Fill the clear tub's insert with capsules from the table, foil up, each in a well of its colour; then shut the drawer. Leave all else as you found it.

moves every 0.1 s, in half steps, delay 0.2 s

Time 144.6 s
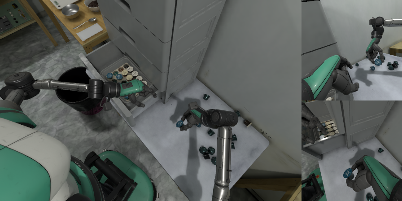C564 R529670306448579468507541591012t515528624i516566625m506545563r490542556l478541551e540643218 L495657329554583483420543457033t515486624i515421625m506456574r490460566l479461560e366641340

R446480527501478520500 L528492457513532494500e532480519
R452482524502482518500 L525492463511528495500
R463486517500486514500 L520492470508522497500
R472488512501490510500 L515494478506518497500
R485494508499494506500 L510498487504510499500
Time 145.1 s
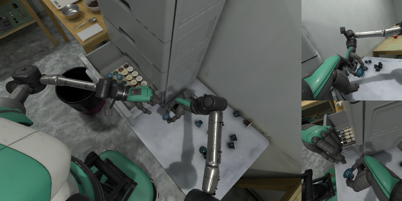C564 R515665312442569457481540590012t515528624i516566625m506545563r490542556l478541551e536645231 L502655318551583478414550487033t515486624i515421625m506456574r490460566l479461560e374637345

R494498503
hold
hold
L510514497t500497500i500502500
L523530495498500498500t500493500i500506500m500500499r500500499l500500499
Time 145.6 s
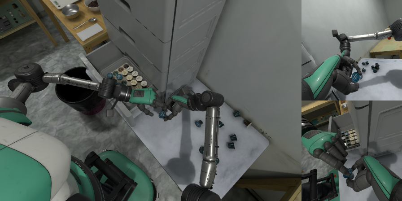C564 R512664314441567455477540589012t515528624i516566625m506545563r490542556l478541551e535645235 L504655315551583477414551493033t515486624i515421625m506456574r490460566l479461560e377635346

L525534493t500498500i500501500m500500501r500500499l501500500
L521526495t500494500i500505500m500501499l500500499
L514518498500500498500t500499500i500503500m500500501r500500501l500500501
L508512499t500494500i500508500
Lt500490500i500512500
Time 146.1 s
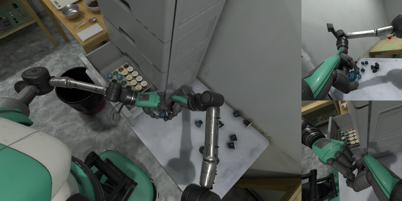C564 R513664314441567455477540589012t515528624i516566625m506545563r490542556l478541551e535645235 L509662314551582476415551493024t515480624i515426626m507457573r490460565l479461559e381639344

Rt501508498i501492498 L500500498t500490500i500506500
Rt500503499i500497499 Lt500502500i500506500
Rt500499500i500501500 Lt500498499i500505498m500500499r500500499l501500499
Rt500499500i500502500 Lt501493498i501509497m500500497r500500497l501500498
Rt500498500i500502500 L500500500t502488497i502510497l501500497
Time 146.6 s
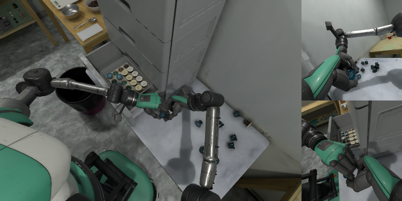C564 R513664314441567455477540589013t515527624i515566625m506545563r490542556l478541551e535645235 L510663314552582476415552493015t515475625i515434626m507456574r490460566l478461560e382641344

Rt500498500i500502500 Lt501488497m500500497r500500497
Rt500496500i500504500m500499502r500499501l500499501 Lm500500497r500500497l501500497
Rt500496500m500499505r500497503l500499504 Li501510497m500500497r500500497
Ri500503500m500500506r500499506l500499503 Lm500500497r500500497l500500498
Rm500500506r500499504l501498503 Lt501490498m500500497r500500497l500500498
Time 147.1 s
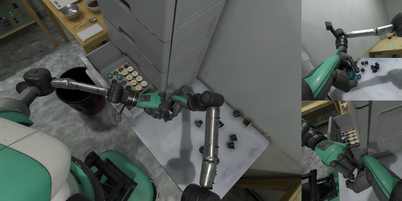C564 R512664314441567455477540589019t515523624i515570625m506545564r490542557l478541552e535645235 L510663314552582476415552493013t515474624i516436625m507456570r490460562l479461556e382641344

Rm500500505r500500503l501498503
Rm500499505r500500502l501499503 Lm500500497r500499497l500499498
Rr500500502
Rr500500502l500500502 Lm500500497
R500498500r500500502 L500498500m500499498r500499499l500499499
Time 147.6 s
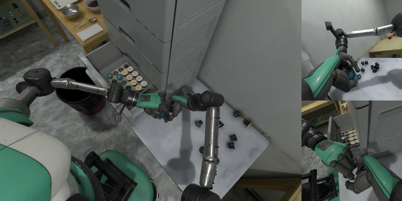C564 R512664314441567455477540589022t515521624i515573625m506544573r490540563l479538557e535645235 L510663314552582476415552493013t515474624i515436625m507456565r490460558l479460553e382641344

R504494503r500500502 L496492501
R509488507l500501501 L492486503
R516480512 L485476506r499499499l500499499
R522476515502498500500t500497500i499503500 L478472511500502502500
R529494510507494495500 L468482528505510505500
R534514505514490490500i500502500 L461496547513518508500
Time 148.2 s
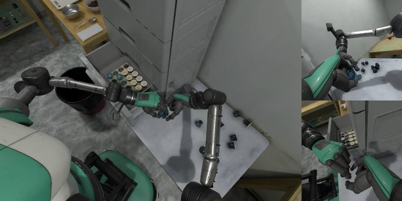C564 R514661315441567455477540589022t515521624i515573625m506544574r490540566l478539560e535644237 L508660315552582476415552493013t515474624i515436625m507455563r490458556l478459551e381639345

R538528501518486486500 L455500562517524508500e464450509
R542532500520486485500 L451500566517526510500e468480498
R545534498522484485500 L447504565519530511500
R547536498523482483500 L444506567521532511500
R548538501523484483500 L446516567521532511500
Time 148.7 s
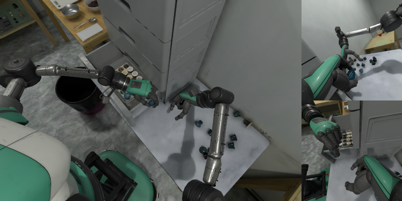C564 R524665317452577459471531591026t515519624i515575625m506544574r490540566l478539560e536642237 L497658328543588478412546512013t515474624i515436625m507455563r490458556l478458551e372627347

R549536499525484483500 L451524566521530511500
R549536499525482483500 L453536562520530513500
R549536499523482481500 L454544558520530513500
R549538499523484481500 L456552555520530513500e514500504
R549540499525484483500 L458556553520530513500e515498506
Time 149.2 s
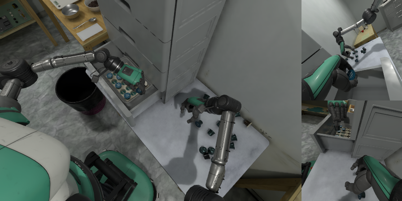C564 R538676317470591470460516590026t515519624i515575625m506544574r490540566l478539560e537643233 L483664345529595485416532544013t515474624i515436625m507455563r490458556l478458551e369628346

R549540499525482483500 L459558551522530513500
R547538498523482483500 L459558551522530513500
R545534498520484485500 L461552549521528511500
R539532497518486486500 L464548543519526511500
R533526496516490488500 L469540534515522508500
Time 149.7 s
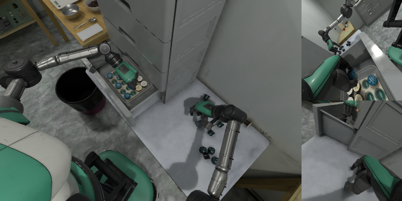C564 R552687317489599488448505585026t515519624i515575625m506544574r490540566l478539560e537645230 L471679360515599498430513570013t515474624i515436625m507455563r490458556l478458551e373629347

R525520497514492490500 L478530527511516506500
R514512498 L486518516507510505500
R504504501502498498500
L500500502
R500500500 L500500500
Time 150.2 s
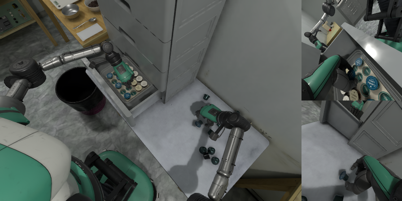C564 R560693317500600500440500580026t515519624i515575625m506544574r490540566l478539560e537646228 L463688369510599507443500582013t515474624i515436625m507455563r490458556l478458551e377630348

hold
hold
R498516500e500498498 L502510500493492507500
R498532500 L504520501488486514500
R498538500 L504520499488488514500
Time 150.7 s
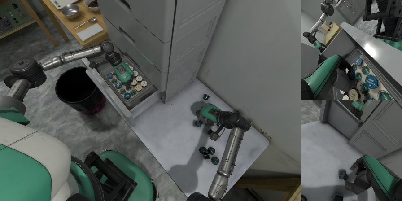C564 R560694317500600500440500580026t515519624i515575625m506544574r490540566l478539560e537646228 L463689369509599507443499582013t515474624i515436625m507455563r490458556l478458551e377630348

R498534502 L502514498493492509500
R498526500 L500510500
R496518499t500503500i500498500 L498512500t500492498i501508498r500499500
R498510500t500508500i500492500 L498512500t500497500i500503500
Rt500512500i500489500 L500510500t500501500i500499500r500501500
